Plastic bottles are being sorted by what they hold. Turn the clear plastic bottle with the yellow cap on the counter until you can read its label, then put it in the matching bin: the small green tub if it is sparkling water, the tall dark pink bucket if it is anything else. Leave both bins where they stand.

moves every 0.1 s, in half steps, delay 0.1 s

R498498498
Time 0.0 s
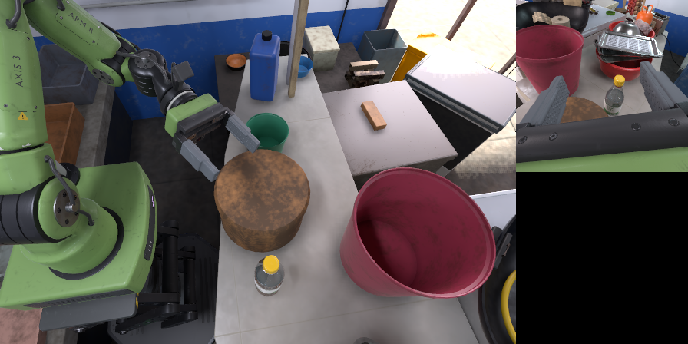C559 R490600316569522431437473427094e414542352

R506508480512498506500
R514522454528494514500
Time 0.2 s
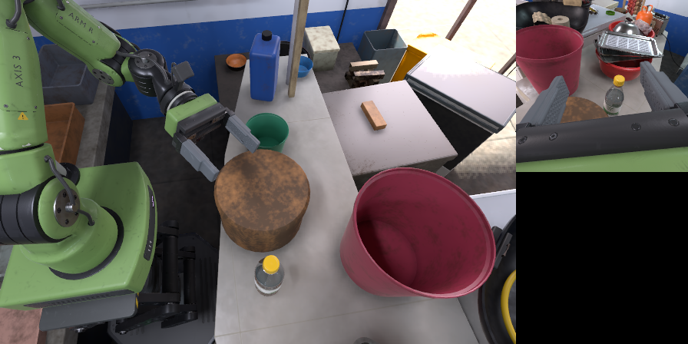C559 R490601316569523432437473427094e414542352

R522536424544494526500
R526546408554494534500
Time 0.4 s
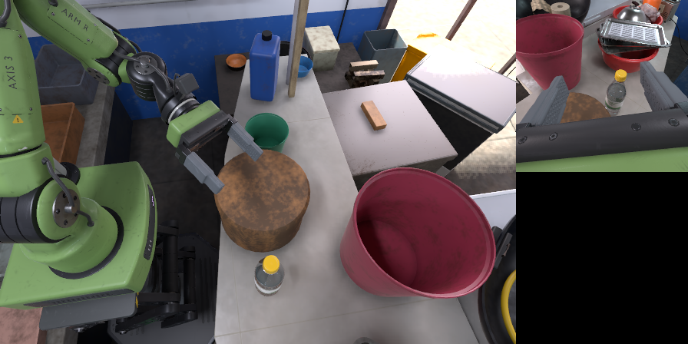C559 R493605308568541439441480421094e420532339

R524550408556494538500
R518546414552496538500
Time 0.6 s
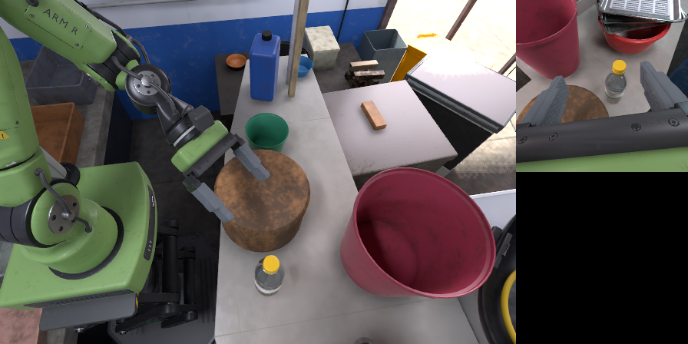C559 R495609300564557448444487418094e423527331

R514536428544498534500
R512526444534498528500
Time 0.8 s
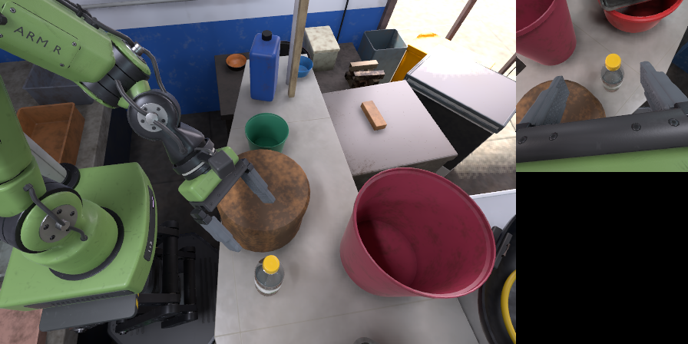C559 R498615290553576463446496416094e427520310

R508514464522498518500
R502502484
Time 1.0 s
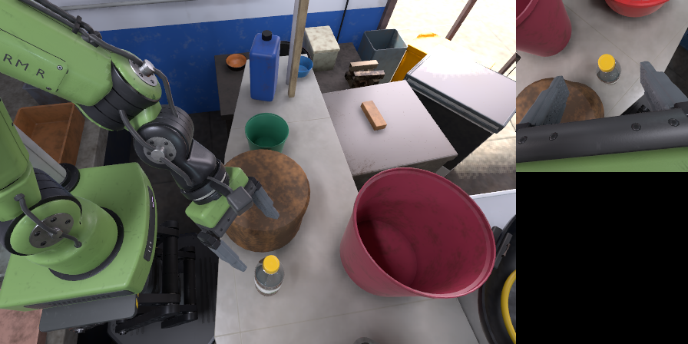C559 R499617286547583470447500415094e429520306

R498498496502500502500
hold
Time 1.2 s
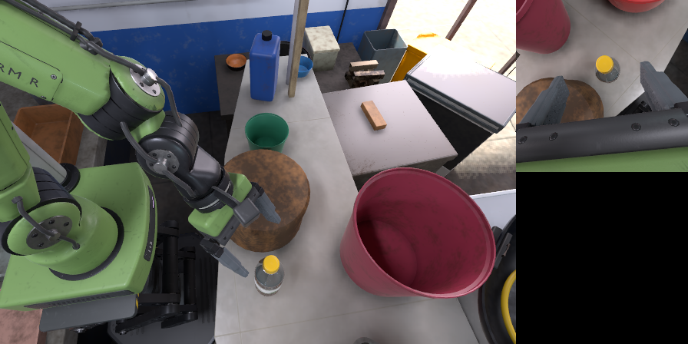C559 R499617285547583471447500415094e429520305

hold
hold
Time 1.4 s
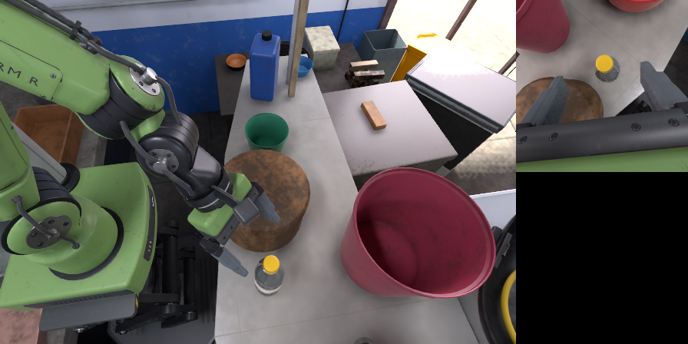C559 R499617285547583471447500415094e429520305

hold
R498496496
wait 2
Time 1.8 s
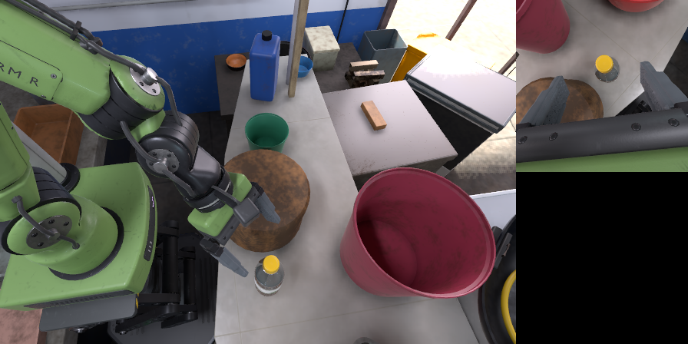C559 R499617285547583471447500415094e429520305

hold
R510528488
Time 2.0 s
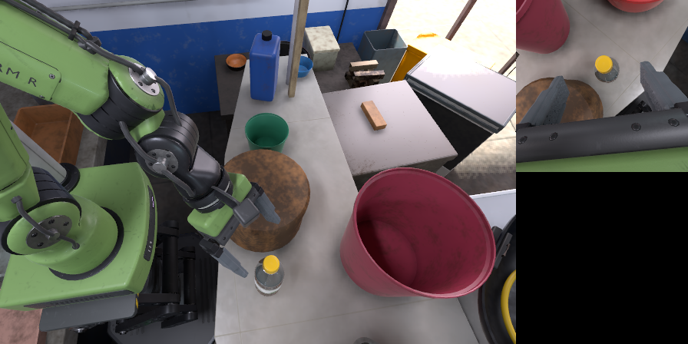C559 R499617285547583471447500415094e429520305

R524556480
R534572476
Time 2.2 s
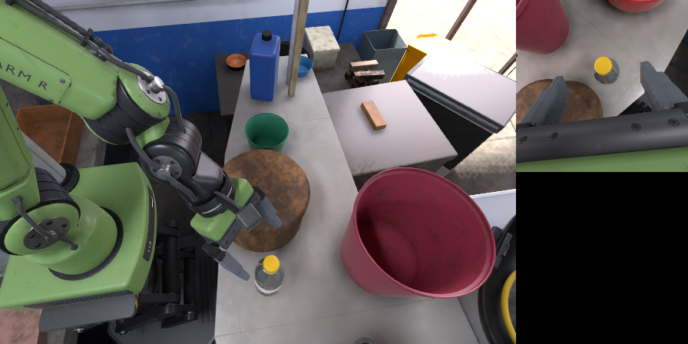C559 R500621284547583471447500415094e431521307

R534570476
R524558480
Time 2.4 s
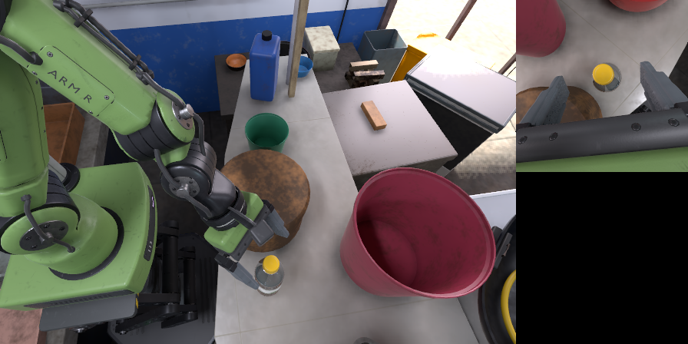C559 R505631281546584470447500415094e446528314

R514540486e550532518
R506518492e526518510
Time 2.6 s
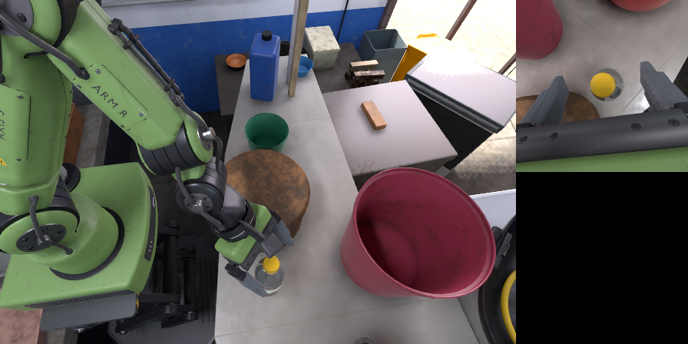C559 R507636279546584471447500415094e452531316

Re510506504
R498498498
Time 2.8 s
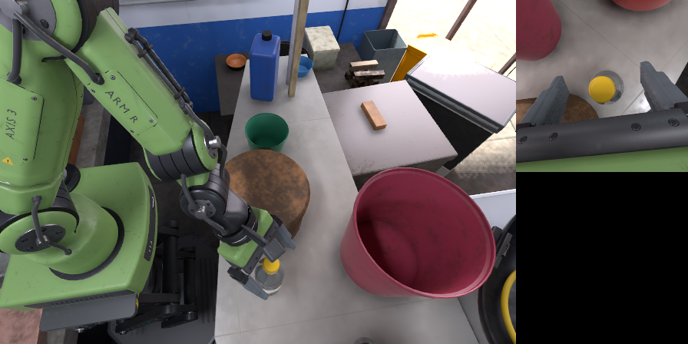C559 R508637279547583471447500415094e453532316

hold
R498500498500500500460
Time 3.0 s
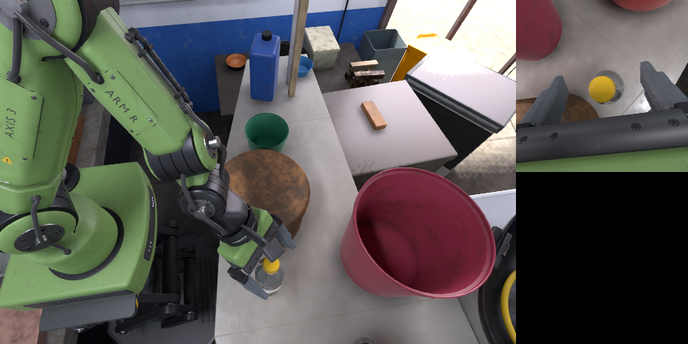C559 R507637279547583471447500415094e453532316

R498498498500500500460
R498498498500500500460
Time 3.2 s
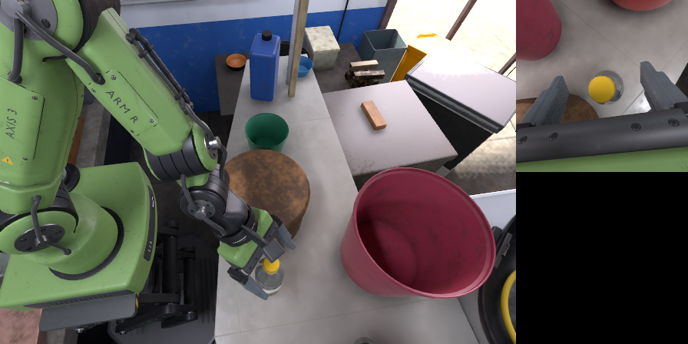C559 R507637279547583471447500415094e453532316

hold
hold
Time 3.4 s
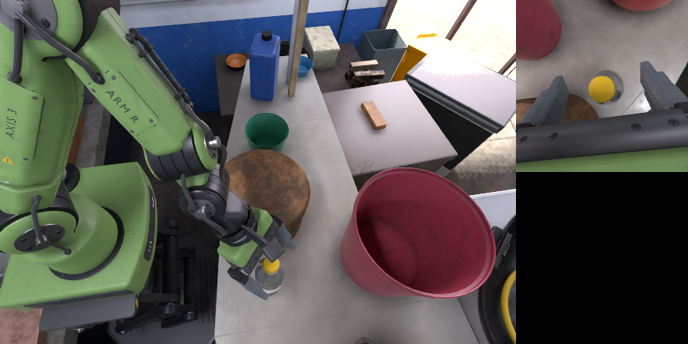C559 R507637279547583471447500415087e453532316

R498498498502500500460
R498498498502500500460
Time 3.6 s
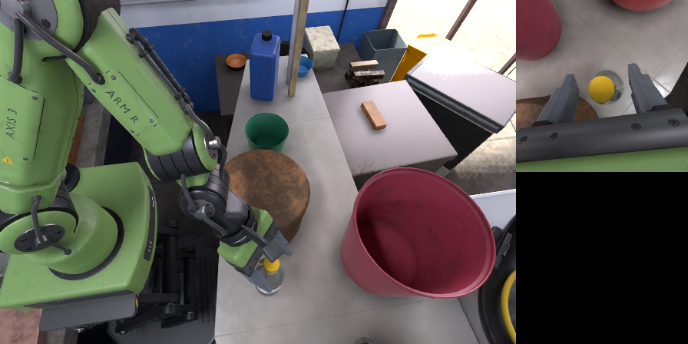C559 R507637279547584471447500415058e453532316

R500498498500500500460
R500498498500500500463
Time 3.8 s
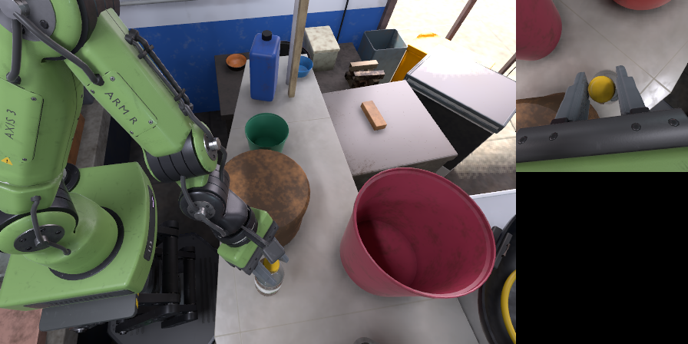C559 R507637279547584471447500415031e453532316

hold
R498492498
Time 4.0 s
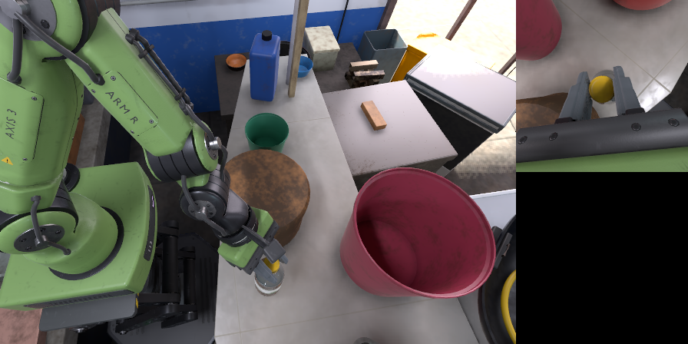C559 R508637279546584471447500415030e453532316

R498470498
R498440496
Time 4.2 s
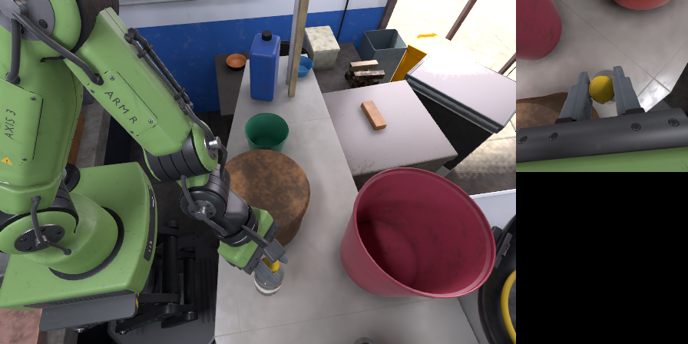C559 R507636279546584471447500415030e453532316

R498408498
R498384498
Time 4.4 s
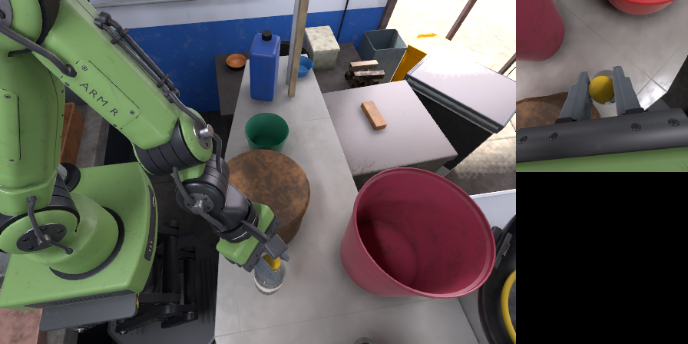C559 R507626279546584471447500415030e443525311

R498372498
R500374496
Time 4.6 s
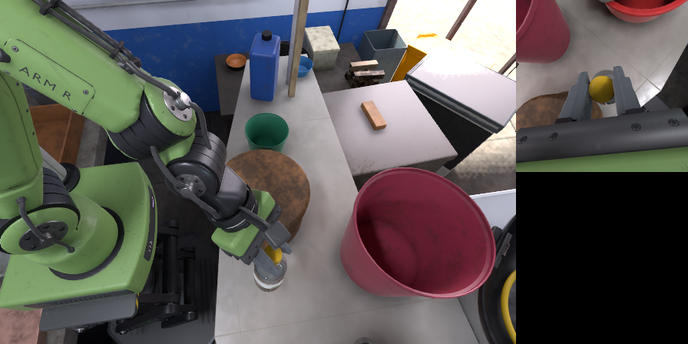C559 R507616279546584471447500415030e437522308

R500382498
R500392498
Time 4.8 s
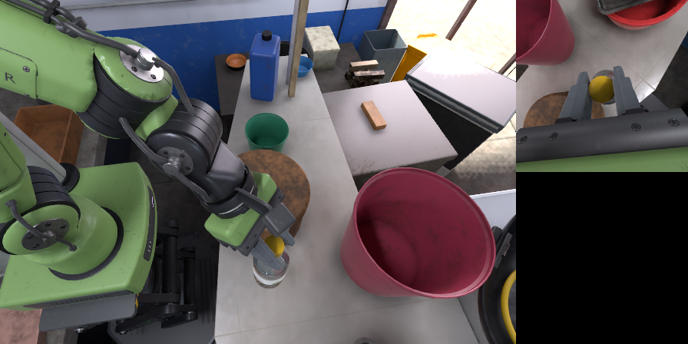C559 R507603279546584471447500415030e428519301

R500410498
R500432500
